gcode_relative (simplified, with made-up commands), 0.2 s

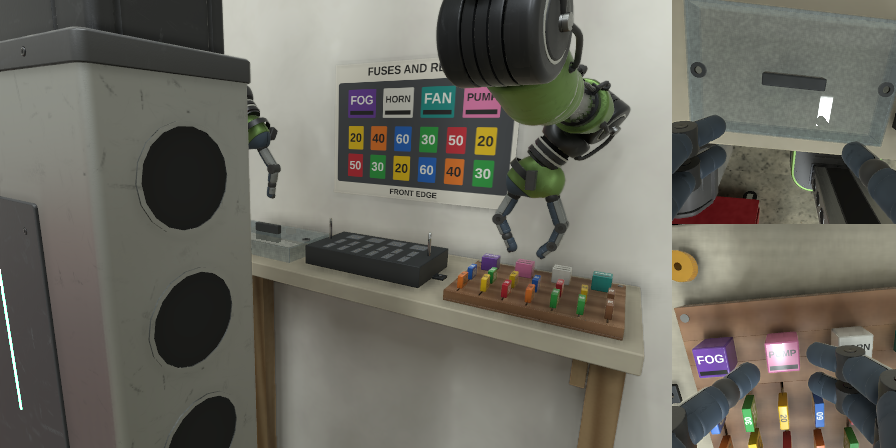R 502 -233 922, 0 0 -100, -1 -100 0, 32, tips 0 -25 146, 12 24 147, -12 24 147. L 405 312 986, 4 1 -100, -1 -100 -1, 80, tips 0 50 145, 12 -48 147, -12 -48 147. Base. Camera -296 -344 1118, 83 52 -22, 54 -84 1

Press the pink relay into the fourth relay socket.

T1 G91 G1 X1.1 Y0.0 Z-6.8 A0.0 B0.1 C-0.5 S32.3
T2 G91 G1 X0.0 Y0.0 Z0.0 A0.0 B0.0 C0.0 S80.6
